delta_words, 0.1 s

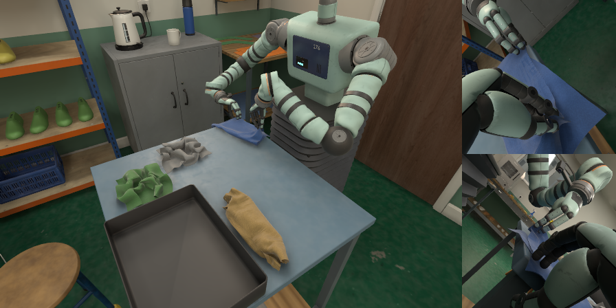R 18 582 1040, 33 78 -53, 41 -62 -66, 44, tips 13 11 105, 18 67 105, 3 67 105. L 109 535 890, 15 97 -18, 62 -24 -75, 0, tips 16 -34 106, 23 -42 105, 7 -41 106. Base. Camera 576, -1 60 80, 100 1 0

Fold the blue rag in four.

R right 2 up 6 near 3 tipnear 2 tipright 1 close 2t500500500i500500500m500498500 L right 0t500475489i493512494m498509496 B500500500
